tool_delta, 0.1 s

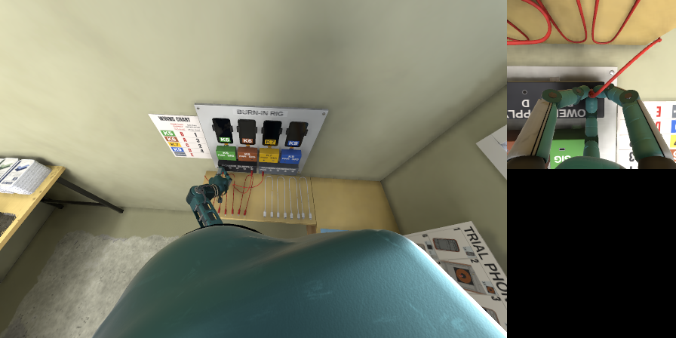R -160 751 468, 3 42 91, -86 -45 23, 5, tips 0 -12 151, 10 6 150, -7 4 147. Base. Head -30 57. Camera 855, 0 84 54, 100 0 0

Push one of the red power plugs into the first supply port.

R497501507500500500504t500520489i479478480m518490487 B500500500
